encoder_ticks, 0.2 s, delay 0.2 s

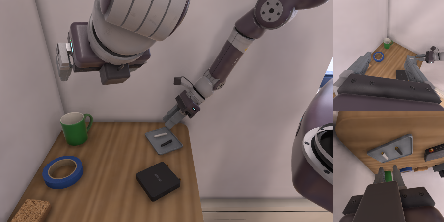R joints -6 58 54 44 104 34 34, 554 -12 73, 39 58 -71, -83 56 1, 26. L joints 37 4 20 131 110 41 21, 439 303 401, 79 -18 -59, -29 -95 -10, 94. Torso joints 854. Camera 101 486 553, 57 -61 -54, -72 -69 3
1975,2711,2663,2552,3228,2430,2432,26,2471,2097,2274,3544,3305,2518,2290,94,854

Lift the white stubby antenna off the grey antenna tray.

1979,2764,2629,2521,3216,2426,2447,26,2471,2098,2273,3543,3304,2518,2291,94,854
